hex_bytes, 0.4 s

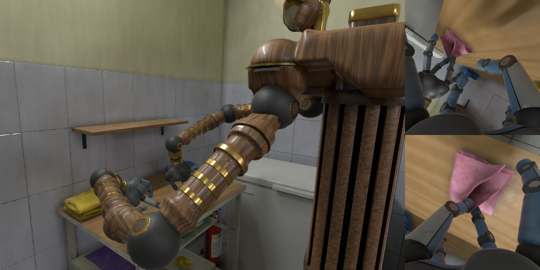R -95 505 1154, 11 95 28, -88 23 -42, 0, tips 0 -11 182, 115 0 177, -1 7 183, -116 0 177. L -232 472 973, 36 61 71, -36 79 -50, 35, tips 0 27 179, 146 0 158, 0 -27 178, -146 0 157. Base. Camera 592, 0 17 98, 100 -3 0

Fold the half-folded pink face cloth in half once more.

7F387782C88E85C6B5FFF800800800800800800800800800800800800800800800800800800D1A800800800800800800800800800800800800800800800
